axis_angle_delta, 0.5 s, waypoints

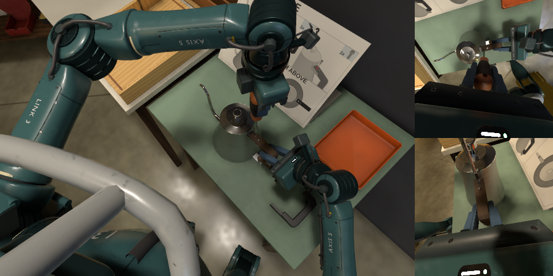R 437 -80 122, 32 72 -61, 92 -40 0, 22. L 456 -31 315, 0 0 -100, -77 -64 0, 31. Base. Camera 181 -96 782, 32 26 -91, 42 -90 -11

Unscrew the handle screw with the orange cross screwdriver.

right position: 0.0 0.0 0.0; gripper: 0.0
left position: 0.4 0.0 0.0; rotation: 0.00 0.01 -1.00 68.4; gripper: 0.0
base: 0.0 0.0 0.0
